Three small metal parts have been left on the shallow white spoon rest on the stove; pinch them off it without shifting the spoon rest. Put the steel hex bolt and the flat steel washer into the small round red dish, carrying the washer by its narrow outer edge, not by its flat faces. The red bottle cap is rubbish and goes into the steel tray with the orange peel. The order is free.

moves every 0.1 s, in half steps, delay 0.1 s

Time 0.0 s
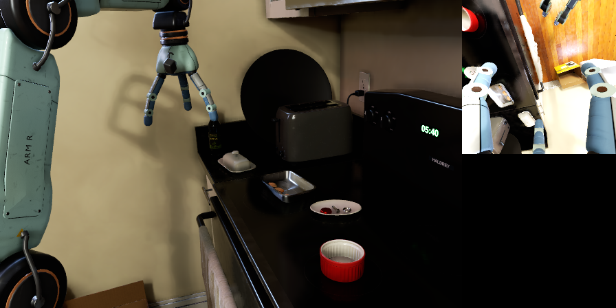C519 R468549470500600501414500552142t500418647i571541647m429541647e431493391

hold
R500492500
R500476500e500478500
R502462501e498456499
R503458503e499444497
R503470503500500500500e498450499
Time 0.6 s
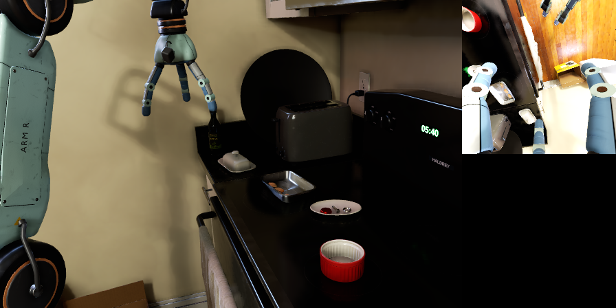C519 R468541470500600501414500552142t500418647i571541647m429541647e431485391

R498484499e498468499
R497500497
hold
R499498497500500500500
hold
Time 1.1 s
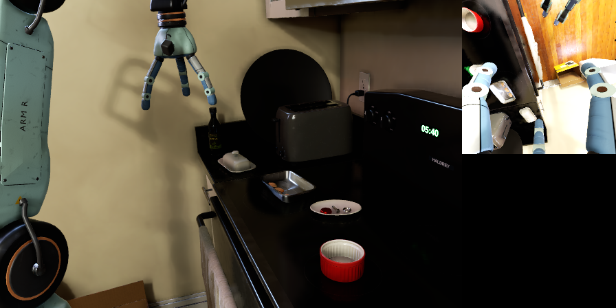C519 R468540469500600501414500552142t500418647i571541647m429541647e431481391

hold
R518516503497496501500
R540532500497492501500
R565550503498488499500
R583564506499484497500
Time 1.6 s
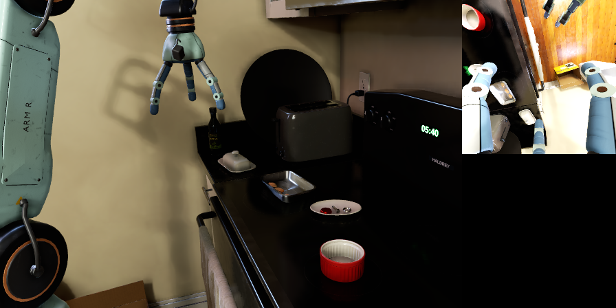C519 R474544470500600500412500548142t500418647i571541647m429541647e433482393

R590572506501484496500
R590570504501484496500
R591572502500482496500
R592572505500482496500
R592572507501482496500
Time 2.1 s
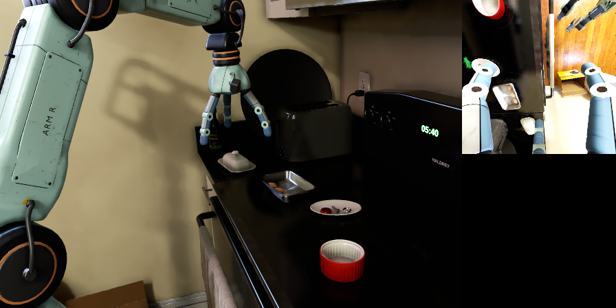C519 R500565471502600499405502532142t500418647i571541647m429541647e446490404

R592572507501482496500
R590572504500484496500
R590572504500484496500
R592572507500482496500
R592572507502482494500
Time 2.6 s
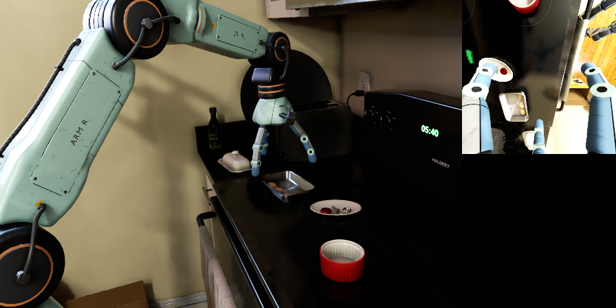C519 R523583472504600499402504518142t500418647i571541647m429541647e459500411

R590570506501484496500
R590572504500482496500
R592576505500482496500
R587576507500484496500
R575570505500490496500
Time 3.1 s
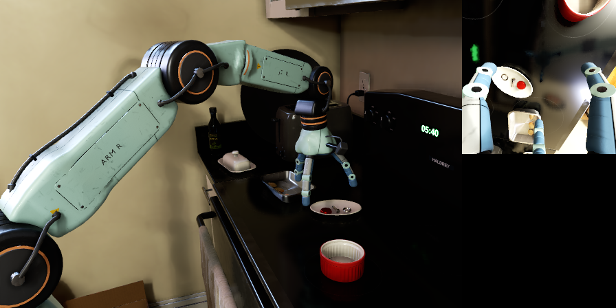C519 R547603473507600500400507501142t500418647i571541647m429541647e476520418

R563564504501494496500
R548550503
R533536504
R518518503
R506506500
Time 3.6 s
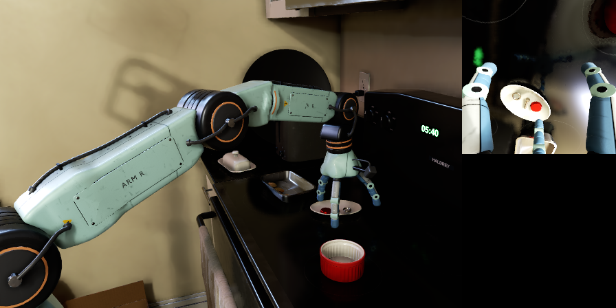C519 R560617474508600500400508497142t500418647i571541647m429541647e487542421

hold
hold
hold
hold
R492510499500500506500
R485518499500500511500
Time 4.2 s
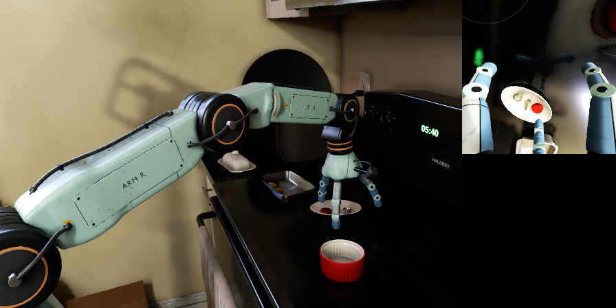C519 R560617474508600500400508497142t500418647i571541647m429541647e488543421

R490522498
R494520498
R498514499
R502510501
R504508500
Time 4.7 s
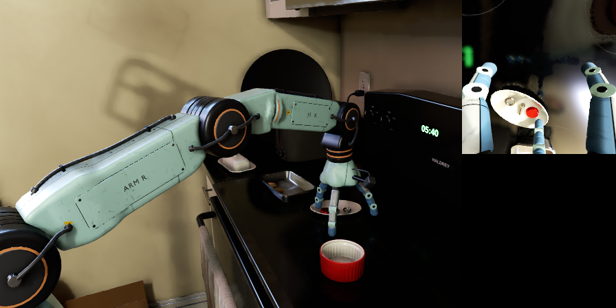C519 R559622474504600500400504497142t500418647i571541647m429541647e489545421

R506502500
R509500499
R511502498
R513502499
R511500500
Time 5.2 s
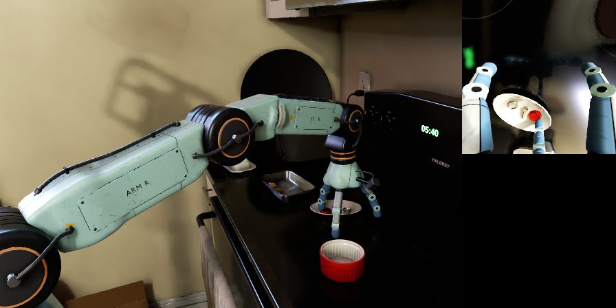C519 R561623474504600500400504497142t500418647i571541647m429541647e490550421

R506500500
hold
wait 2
R500502500
hold
R500504500
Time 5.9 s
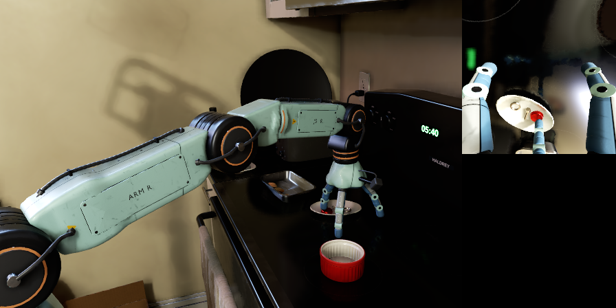C519 R562623474504600500400504497142t500418647i571541647m429541647e491553421

hold
hold
hold
R503502499
R506500500
R509500499
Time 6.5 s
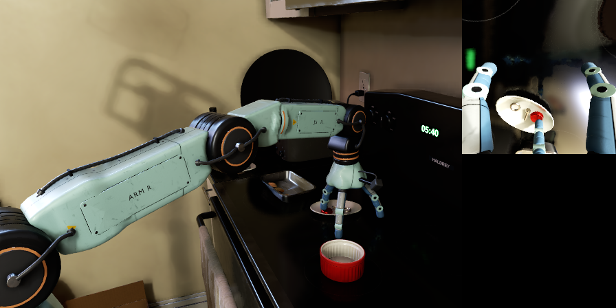C519 R562623474504600501400504497142t500418647i571541647m429541646e491553421

R509502499
R507502498e510562502
R506500500e510570502
Re506542502
Rm502499501
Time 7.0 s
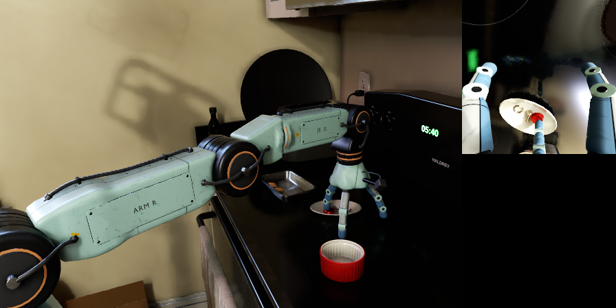C519 R564623473504600501400504497142t500418647i571541647m428542646e493566421

R500504500
hold
hold
hold
hold
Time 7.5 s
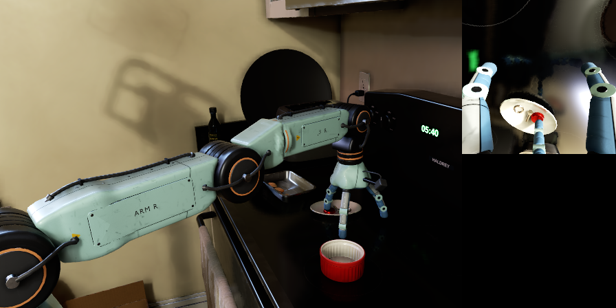C519 R564623473504600501400504497142t500418647i571541647m428541646e493567421

hold
R499498497500506500500e494440500
R489494494501514498500e488390498
R481494493m502499501e482400497
R476498495m501500500e484432498
R482496497500500500500
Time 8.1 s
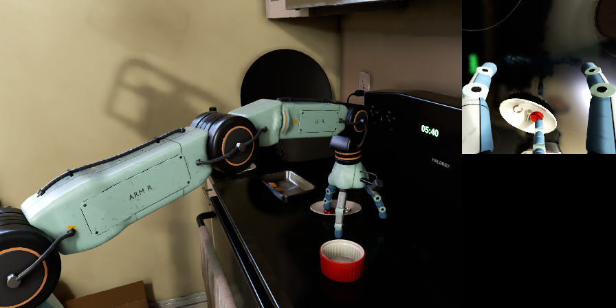C519 R562623472504600501400504504142t500418647i571541647m429541647e491551420

R485504499m499500500
R494508500m499500500
R498506499
R503506499
R506504500
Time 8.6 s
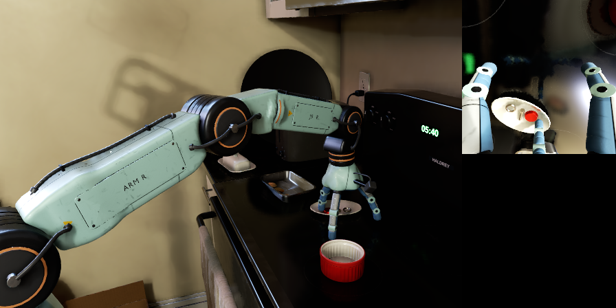C519 R559623472504600501400504504142t500418647i571541647m429541647e489544420

R506502500
R504500500
hold
R496500499
hold
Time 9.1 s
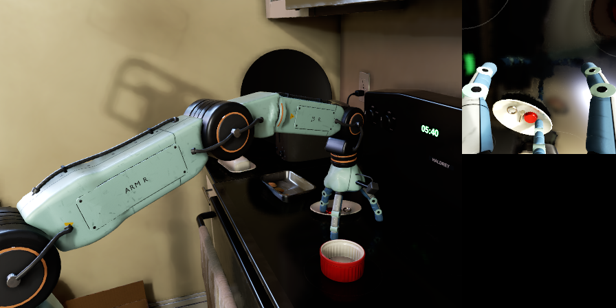C519 R560624472504600501400504504142t500418647i571541647m429541647e490546420

R497502497
R499504497
R501504498
R500504500
hold
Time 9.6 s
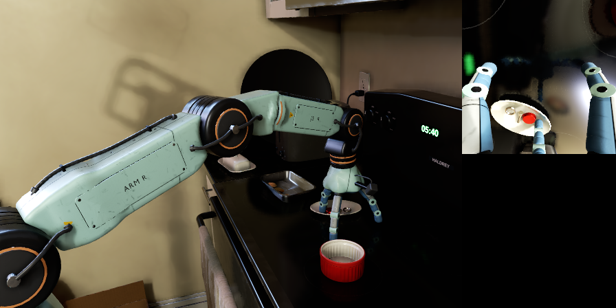C519 R560624471504600501400504504142t500418647i571541647m428541647e489544420

Rm501500500
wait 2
R500500500m501500500
R500498500
hold
R502498501
R504498501500500494500
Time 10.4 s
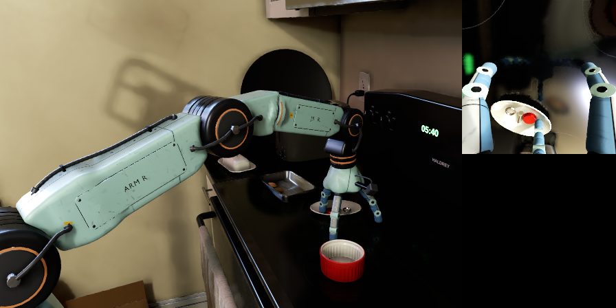C519 R560624471504600501400504504142t500418647i571541647m429541646e489545420

R504494501500500487500
R500490500498500482500
R497488501498500478500
R497488501499500474500
R496486499500500472500
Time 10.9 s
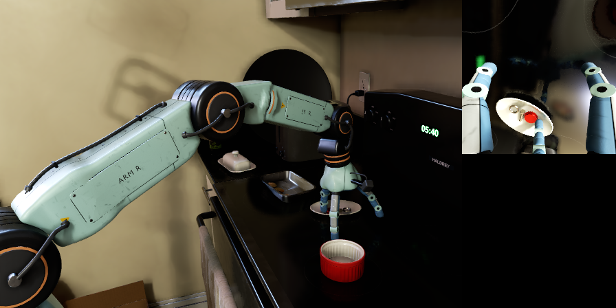C519 R561622472519598500402519504142t500418647i571541647m429541646e483532420

R496486500499500470500
R496486500499500468500
R493486502499500468500
R494484500499502470500
R496486500499500470500
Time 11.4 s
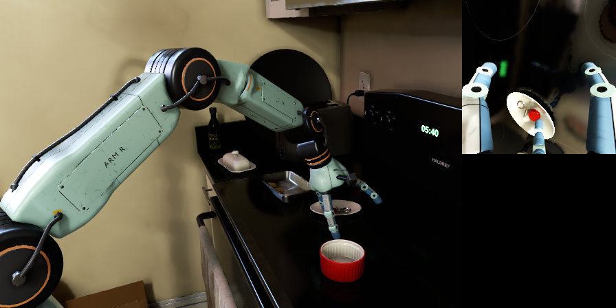C519 R560618472546589500411546504142t500418647i571541647m429541646e474520420

R496486500498500471500
R497488501498500476500
R499490502500500478500
R501490503499500485500
R501490503500500489500
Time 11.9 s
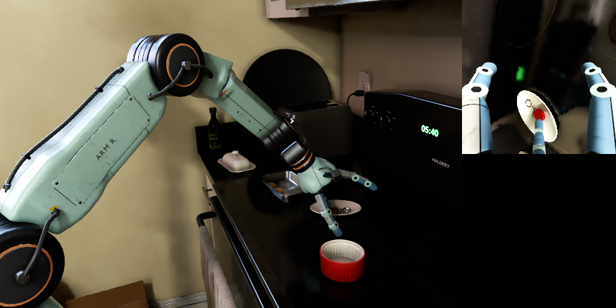C519 R560615472563577499423563503142t500418647i571541647m429541646e470517421

R504492501
R506496500
R504498500
hold
hold
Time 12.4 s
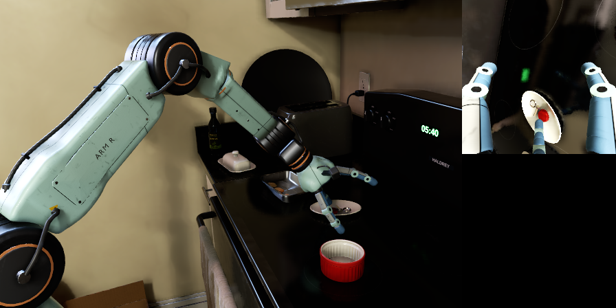C519 R561613472567574499426567503142t500418647i571541647m429541646e469517422

R503504497499502515500
R506508496500502530500
R505510498501500537500
R503512499502498539500
R500516500502500539500
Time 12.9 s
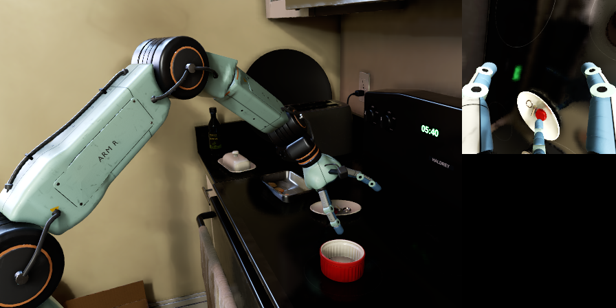C519 R561615472550586498414550504142t500418647i571541647m429541646e475520420

R500518500503500537500
R502522501503500537500
R503522499500500539500
R504524500500498539500
R504524500502498535500
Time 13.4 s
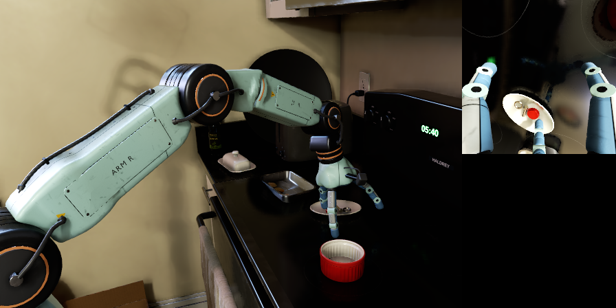C519 R560620471521598499402521504142t500418647i571541647m429541646e483532420

R503520499503500520500
R500512500502500507500
hold
hold
hold
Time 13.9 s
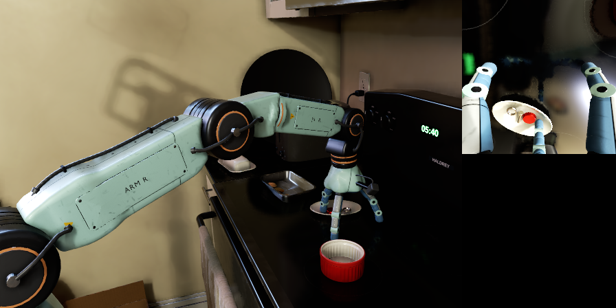C519 R560624471504600501400504504142t500418647i571541647m429541646e490546420

R501500503
R500500506
R500502506
R503502503
R506500500
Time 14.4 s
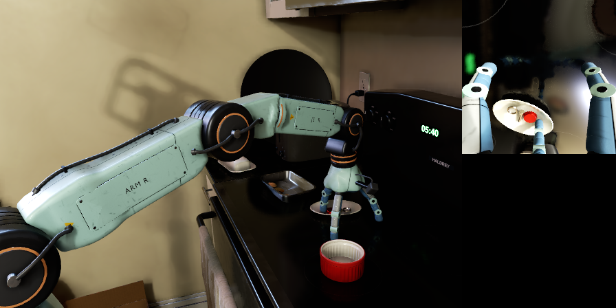C519 R561624472504600501400504504142t500418647i571541647m429541646e490547420

hold
R504496501498500493500
R502492501499500485500
R498490499500500477500
R496488499500500472500
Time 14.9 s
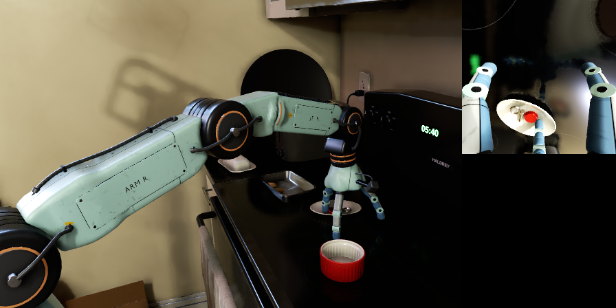C519 R562624473509600500401509504142t500418647i571541647m429541646e488544420

R494486500499502470500
R494486500498500471500
R496492500498500482500
R497496501500500494500
R500500500
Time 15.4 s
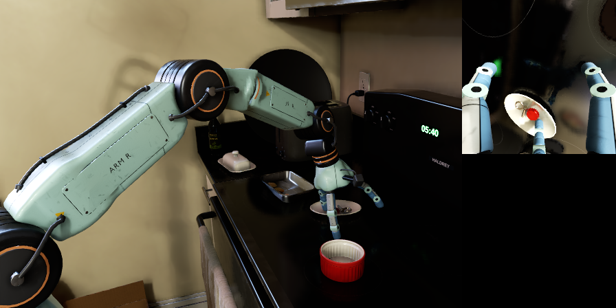C519 R561620472533594500406533504142t500418647i571541647m429541646e480527420

hold
R500502500499500502500
R502506501499500515500
R506512500500500528500
R508516501502500535500
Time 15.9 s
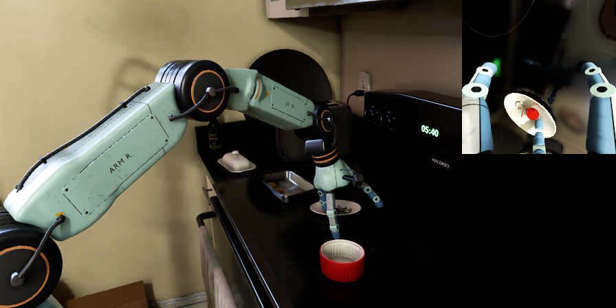C519 R561621472529596499404529504142t500418647i571541647m429541646e481530421

R506516500503500533500
R504512500502500524500
R503506499501500513500
R503504499
R504500500499500502500
